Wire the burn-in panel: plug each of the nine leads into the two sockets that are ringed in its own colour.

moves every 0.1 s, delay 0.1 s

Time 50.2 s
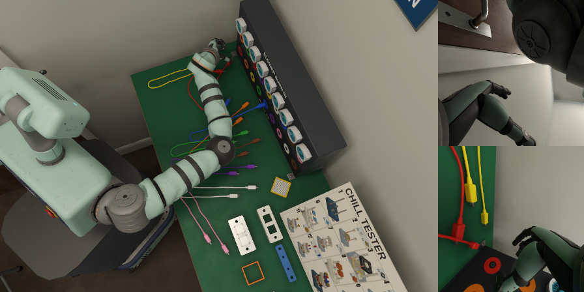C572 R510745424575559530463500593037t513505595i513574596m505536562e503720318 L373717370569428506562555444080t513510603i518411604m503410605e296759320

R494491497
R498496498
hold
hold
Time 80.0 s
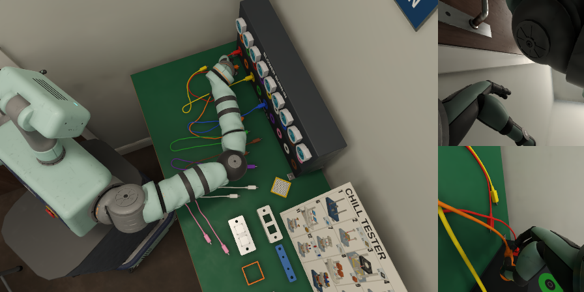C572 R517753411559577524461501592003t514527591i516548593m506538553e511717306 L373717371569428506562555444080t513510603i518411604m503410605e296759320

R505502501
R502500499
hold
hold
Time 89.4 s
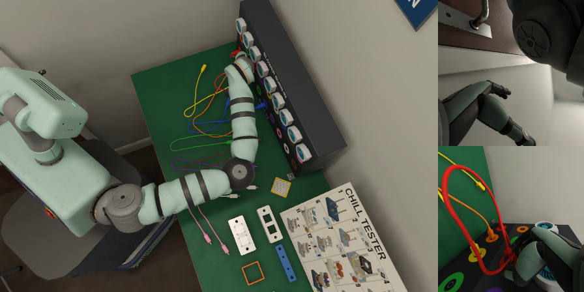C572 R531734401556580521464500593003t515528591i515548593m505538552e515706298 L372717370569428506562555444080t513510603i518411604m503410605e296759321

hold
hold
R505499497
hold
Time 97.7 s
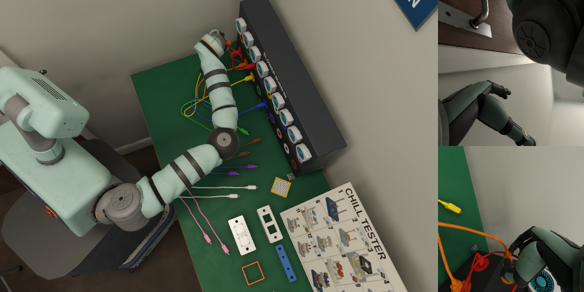C572 R510733424559577525461500592004t513525592i516545594m506538553e504704320 L372717371569428506562555444080t513510603i518411604m503410605e296759320

R508502502
Rt504523486i505478481
Rt504518489i504481485m500500499
Rt503514493i503485489
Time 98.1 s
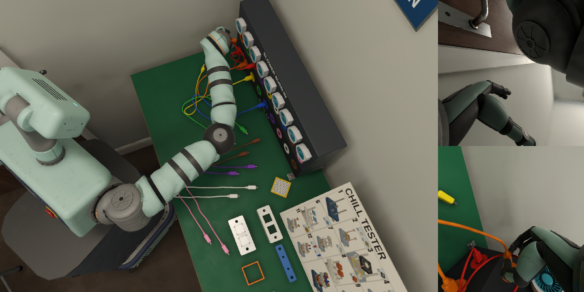C572 R513734427560577524462500593004t513525592i516545594m506538553e502705323 L373717370569428506562555444080t513510603i518411604m503410605e296759320

hold
hold
R500499498
hold
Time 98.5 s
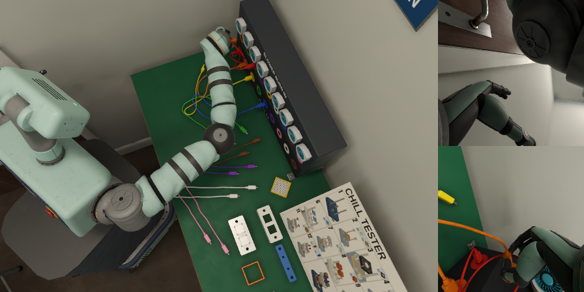C572 R513734427560576525462500593004t513525592i516545594m506538552e502705322 L373717370569428506562555444080t513510603i518411604m503410605e296759320

R500498498
hold
hold
R502498501500501500500
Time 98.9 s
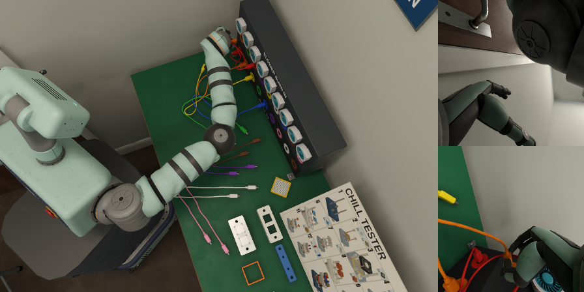C572 R514734426560576525462500593004t513525592i516545594m506538552e502705322 L373717370569428506562555444080t513510603i518411604m503410605e296759320

R504498503500502500500
R504498503500503499500
R504498503
R505498502501501500500
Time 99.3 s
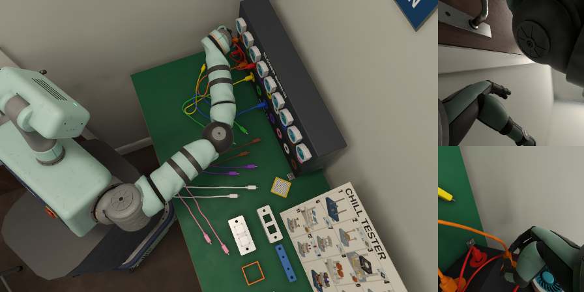C572 R515734428561576523465500594004t513525592i516545594m506538552e501705324 L373717370569428506562555444080t513510603i518411604m503410605e296759320

R506498501501501500500
R507499501
R509499501t503517491i503483487m500500501
R510500500t503520489i504481485
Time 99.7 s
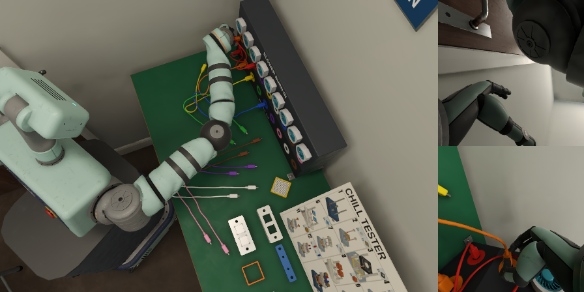C572 R517734429561576523466500594004t514525592i516545594m506538552e500705325 L372717370569428506562555444080t513510603i518411604m503410605e296759320

R512501500t503522487i505480483
R514502500t502524486i505478482
R513502500t502526484i506477479
Rt501527483i506476478
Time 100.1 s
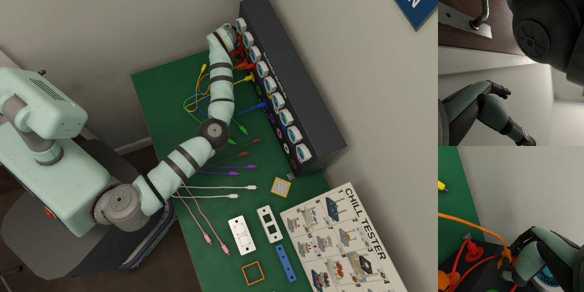C572 R520734430561576523466500594005t517525592i516545593m506538553e499705326 L372717370569428506562555444080t513510603i518411604m503410605e296759321

hold
hold
R504500499t501524485i505479481m500499501
R501499499499500500500t499514494i502491491m500499504
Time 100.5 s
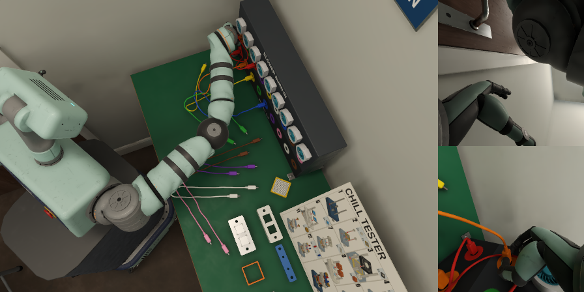C572 R520734430561576523466499594004t517525592i516545593m506538553e498705326 L372717370569428506562555444080t513510603i518411604m503410605e296760321

R500499499t498502498i499507497m500498507
R499498498t497496499i498513498m500500505
R495495497t497494499i498514499m499500506
R489490494t497494500m499500506
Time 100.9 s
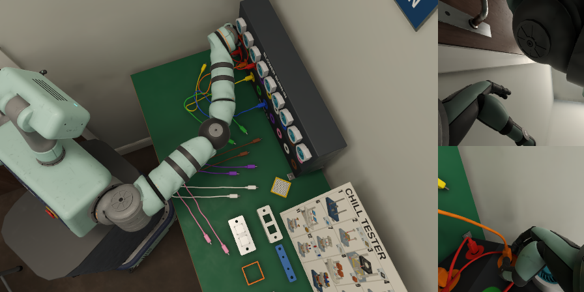C572 R519733430561576522466500594011t515522591i514555591m506537559e499704326 L373717370569428506562555444080t513510603i518411604m503410605e296759321

R483485484500503500500t499497500i500503500m500500504
R482483472500507500500t499500500e516489481
R491489457500513501500t500501500i500499501e521489472
R501496445500520501500m500500499
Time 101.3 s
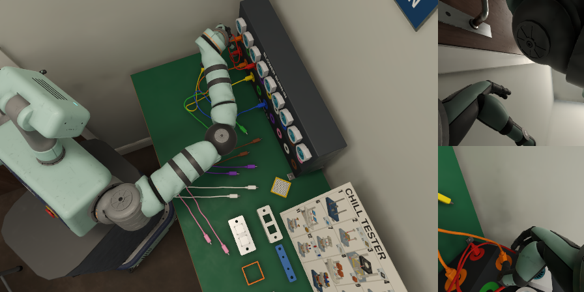C572 R513728421563576518473500596016t514520590i514559591m505537563e503701321 L372717371569428506562555444080t513510603i518411604m503410605e296759320

R507502441500524501500
R510506440499527501500
R512510441499529500500
R512512442499530500500
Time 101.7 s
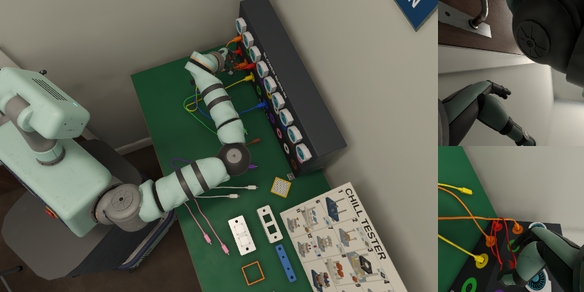C572 R516730394564576494510499600015t514520590i514559592m505537562e512699306 L373717370569428506562555444080t513510603i518411604m503410605e296759321

R513515443499530501500
R513519445499530501500e505495484
R513525447498528500500
R512529451498525500500
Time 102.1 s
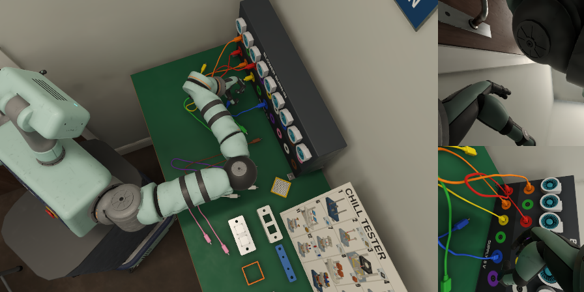C572 R522738369555577468551499586015t514520590i514559592m505537562e516697296 L373717370569428506562555444080t513510603i518411604m503410605e296759321

R510534462499521501500
R507534474499516501500
R504527485499509500500
R501517494
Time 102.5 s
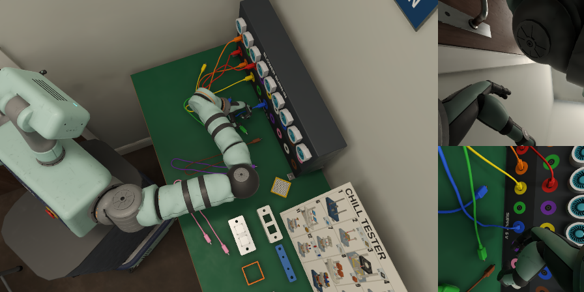C572 R525753354544577453573500569015t514520590i514559592m505537562e517700291 L373717370569428506562555444080t513510603i518411604m503410605e296759321

R499507498500501500500
hold
hold
hold
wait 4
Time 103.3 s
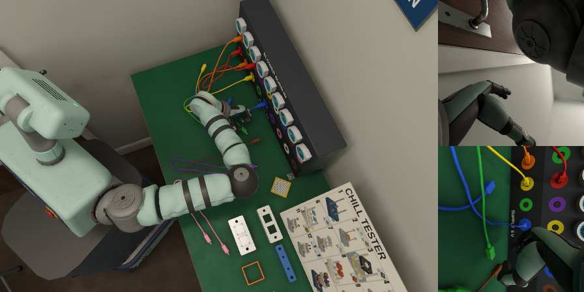C572 R526756353543577452574500567015t514520590i514559592m505537562e517702292 L373717370569428506562555444080t513510603i518411604m503410605e296759321

R499503500500501500500
R499508500
R499515499500502499500
R498520499500503499500
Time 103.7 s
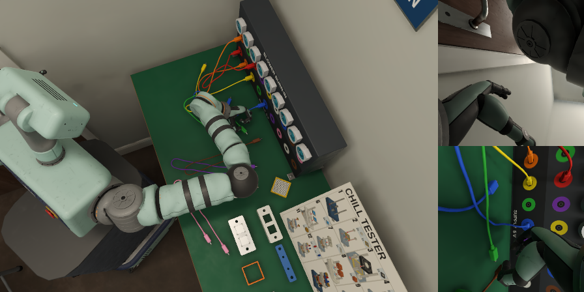C572 R526759354543577452575500566015t514520590i514559592m505537562e517703292 L373717370569428506562555444080t513510603i518411604m503410605e296759321

R499517499500503500500
R499511499
hold
hold
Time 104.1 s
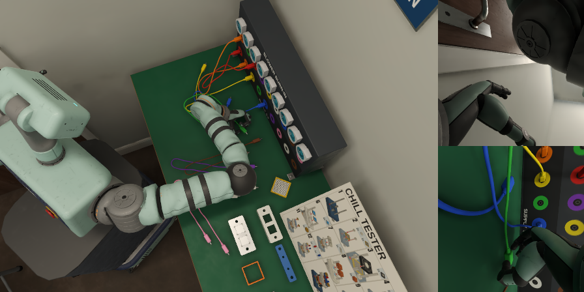C572 R525766353541576450577500564015t514520590i514559592m505537562e516708295 L373717370569428506562555444080t513510603i518411604m503410605e296759321

Rt500502500i500497500
R499499500t501504500i501495500
Rt501504500i501495500
Rt501504500i501495500
Ri500495500
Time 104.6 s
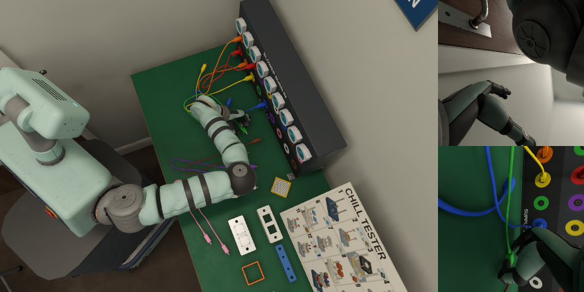C572 R525766354541576450577500564010t514523591i515555592m505537562e516708295 L373717370569428506562555444080t513510603i518411604m503410605e296759321

Rt500502500i500495500
Rt500502500i500495500
Rt500503500i501495500
Rt500502499i501496498
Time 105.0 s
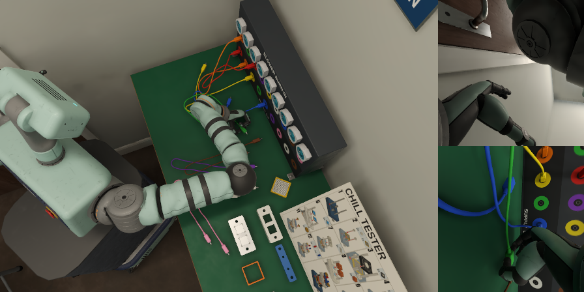C572 R525766354541576450577500564005t515526591i515550592m505537562e516708295 L373717370569428506562555444080t513510603i518411604m503410605e296759321

Rt501511494i502489492m500500498
Rt502519488i504482486m500500497
Rt503521487i503481485
Rt503522486i501480485m500500497
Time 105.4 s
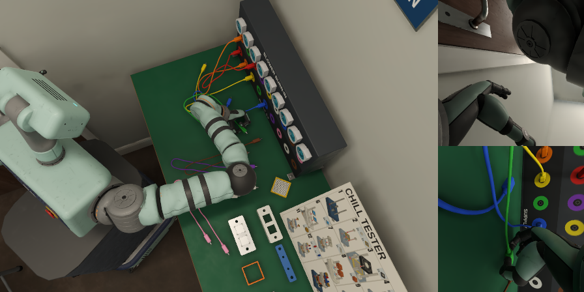C572 R525766354541576450577500564003t515527590i519548591m505537561e516708295 L373717370569428506562555444080t513510603i518411604m503410605e296759321

Ri503479484m500500497
hold
Ri505478483m500500497
R500498499
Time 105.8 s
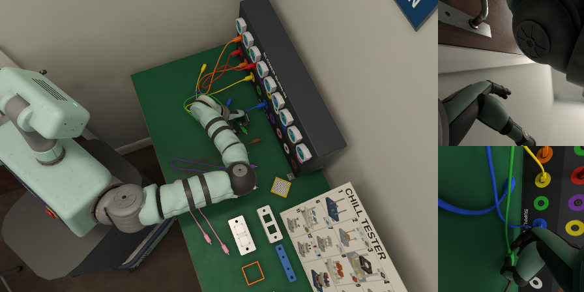C572 R525766354541576450577500564003t514528591i516548592m505537557e516708295 L373717370569428506562555444080t513510603i518411604m503410605e296759321

hold
Rm500500498
R499497499
R499492499
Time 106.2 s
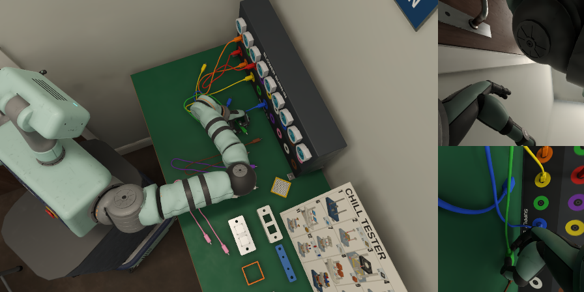C572 R525766354541576450577500564003t514527591i515548593m505537555e516708295 L373717370569428506562555444080t513510603i518411604m503410605e296759321

R499485500500498500500m500501499
R499477501500491500500
R499471503500483500500
R499472507500477500500
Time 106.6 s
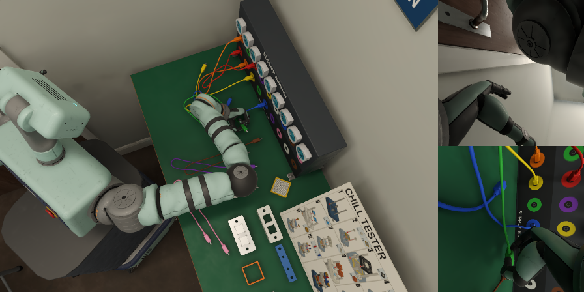C572 R525761354544576453573500569003t514527591i515548593m505538553e517705292 L373717370569428506562555444080t513510603i518411604m503410605e296759321

R499476513500472500500
R499482518500470500500
R499489521500470500500e502495483
R500494522501469500500e501497485
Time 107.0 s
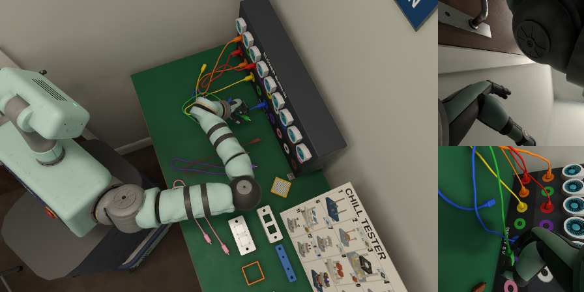C572 R526750360559576474540501592003t514527591i515548593m505538553e519701283 L373717370569428506562555444080t513510603i518411604m503410605e296759321

R500498523501469500500e501500487
R501502524501469500500e501503491
R502505526501470500500e500503498
R504507526500473500500
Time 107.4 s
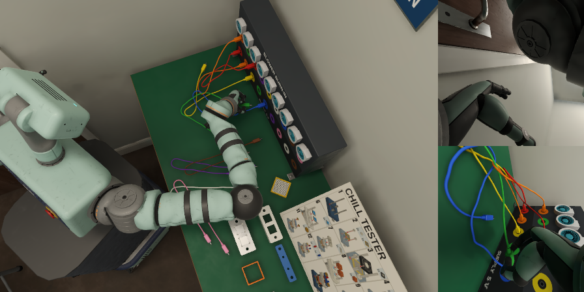C572 R526750372565576504493501600003t514527591i515548593m505538553e519701278 L373717370569428506562555444080t513510603i518411604m503410605e296759321

R505508524500478501500
R507507518501487501500
R509504511t505522485
R505501505
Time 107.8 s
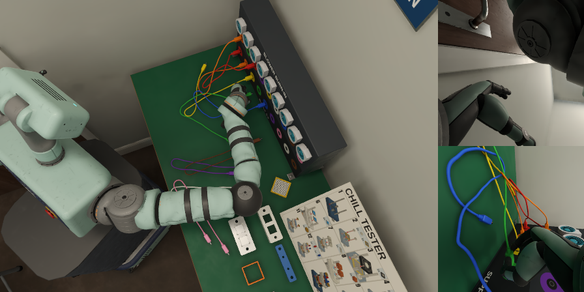C572 R529754384560576524462500592003t514527591i515548593m505538553e519702281 L373717370569428506562555444080t513510603i518411604m503410605e296759321

R501499501
hold
hold
hold
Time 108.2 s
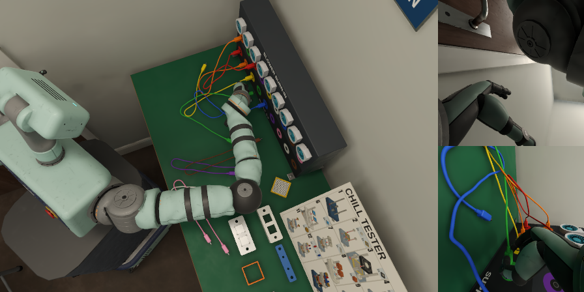C572 R530754384560576525462500592003t517527591i515548593m505538553e519702282 L373717370569428506562555444080t513510603i518411604m503410605e296759320

hold
hold
R501499500
R503499502500499499500
R504498503
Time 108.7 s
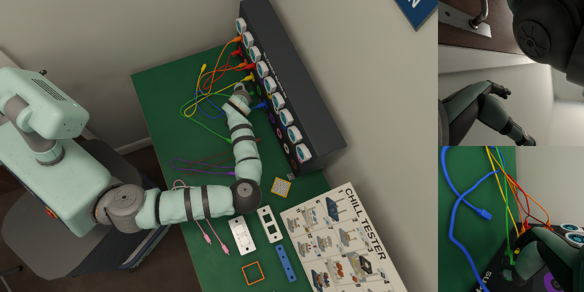C572 R531754385560576525461500592003t517527591i515548593m505538553e519702282 L373717370569428506562555444080t513510603i518411604m503410605e296759320

R505498502500499500500
R505499502
R505498502
R506498501
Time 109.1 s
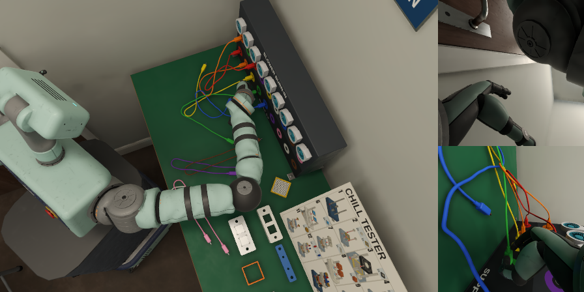C572 R534754386560576525461500592003t517527591i515548593m505538553e519702283 L373717370569428506562555444080t513510603i518411604m503410605e296759320

R507499501
R508499500
R510500499
R511500500
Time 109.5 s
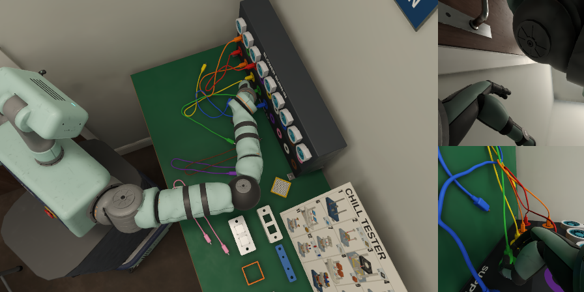C572 R535754387559576526460500592003t519528591i515548593m505538553e519702284 L372717370569428506562555444080t513510603i518411604m503410605e296759321

R511500500t498522486i505479482
R509500499
hold
hold
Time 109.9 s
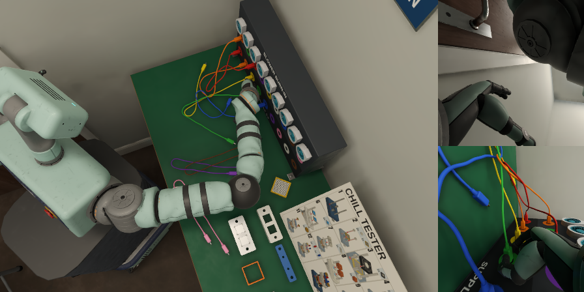C572 R537754388559576526460500592003t519528591i515548593m505538553e518702285 L372717370569428506562555444080t513510603i518411604m503410605e296759321

hold
R503499499t498512494i502487492
R500499499t500500501i500499500
Rt500499500i500501500
R499498499t500498500i499502500
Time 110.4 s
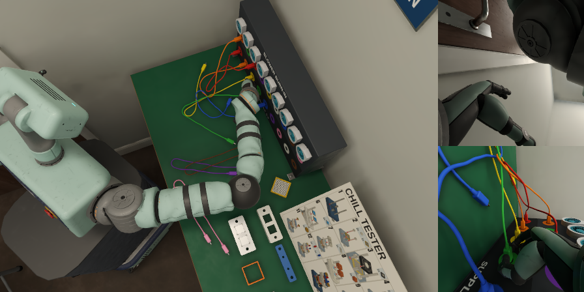C572 R537754388560576525461500592003t519527591i516548593m505538553e519702285 L372717370569428506562555444080t513510603i518411604m503410605e296759321

R495495497t500498500i499502500
R489491495500499500500t500497500i499503500
R479484492500497500500t498492500i499510499m500499503
R470478490500495500500t497494501i499508499m500499506
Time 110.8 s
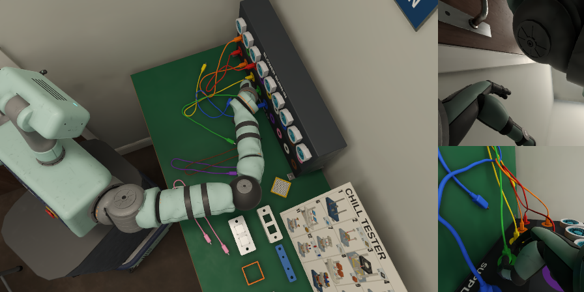C572 R534752386559576526460500591008t519525591i515552593m505538553e519700282 L373717370569428506562555444080t513510603i518411604m503410605e296759320

R462474494500491500500t496497500m500498506
R456473501500486500500i500501499m500500505
R455478510500483500500t498501499m500500504
R457484518500481501500
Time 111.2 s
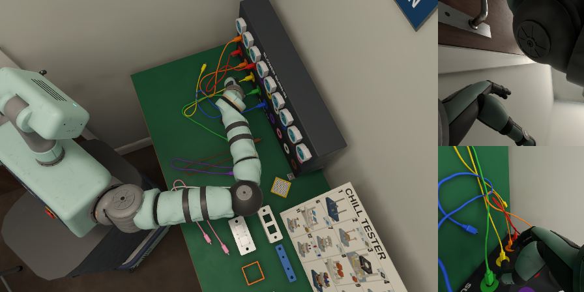C572 R519742385556576534448500585015t516520591i514559592m505536559e519696280 L373717370569428506562555444080t513510603i518411604m503410605e296759320

R462490525500481501500
R466495531500481500500
R469502534500481500500
R472507536500481500500
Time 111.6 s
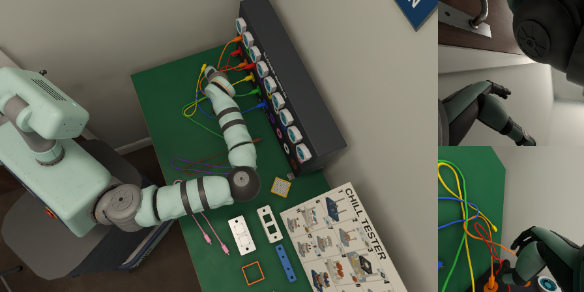C572 R502738396544576548426501567014t515521590i514558591m505536562e517695291 L373717370569428506562555444080t513510603i518411604m503410605e296759321

R475515537500482500500
R478522537500483500500
R484527530501486500500
R490529521501490500500e484528524
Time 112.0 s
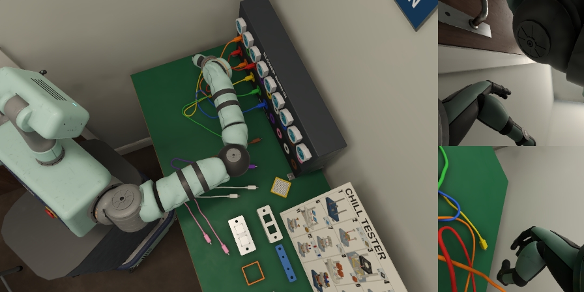C572 R490745414528577557410501544014t515521590i514558591m505536562e511705309 L373717370569428506562555444080t513510603i518411604m503410605e296759320

R495523510501494500500
R498515503
hold
R500501498
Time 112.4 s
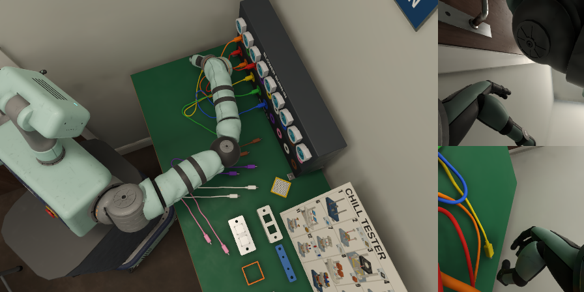C572 R487756420522577560406500534014t515521590i514558591m505536562e506714316 L373717370569428506562555444080t513510603i518411604m503410605e296759320

hold
hold
R500500498t500502500i500498500
R500503496t500503499i500497499
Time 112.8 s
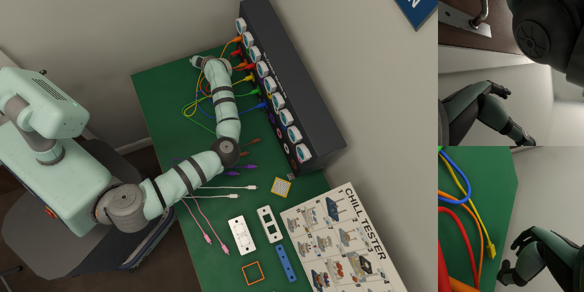C572 R487757420522577561406500534014t515521590i514558591m505536562e506715315 L373717370569428506562555444080t513510603i518411604m503410605e296759320

R499508495500499499500t500510497i501491497m500500498
R499511496t500501500i500499500m500500501
R500509497t500507498i501493498m500500499
R500506498t500497502i500503502m500500501
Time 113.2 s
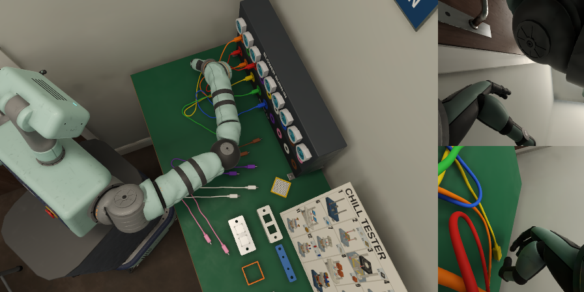C572 R487761419522576561406501533005t515527589i515552590m505536561e506717315 L373717370569428506562555444080t513510603i518411604m503410605e296759320

R499502499i500502501
Ri499504502
hold
Rt500499500
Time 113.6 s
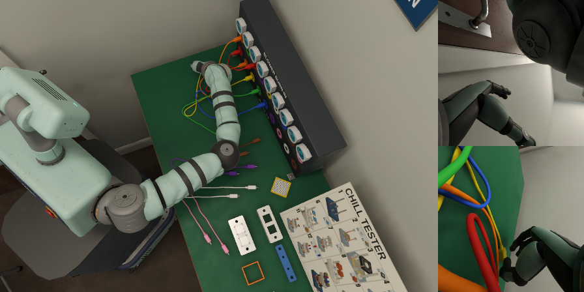C572 R487762419522576561406501533009t515524591i515555591m505536562e506718314 L373717370569428506562555444080t513510603i518411604m503410605e296759320

R500499499
R499501499500502501500
R499504500500503501500
R499506500
R499507499500501500500
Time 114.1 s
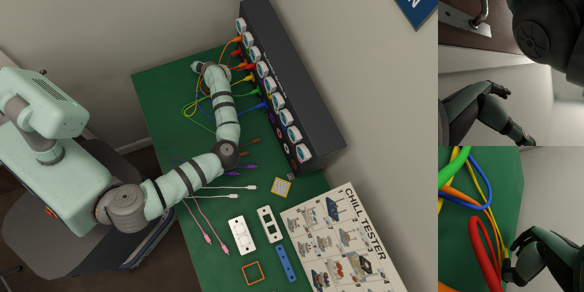C572 R487764419523577560406500535009t515524590i514555592m505536562e506719314 L373717370569428506562555444080t513510603i518411604m503410605e296759320

R500505499
hold
hold
Rt500503500i500497500
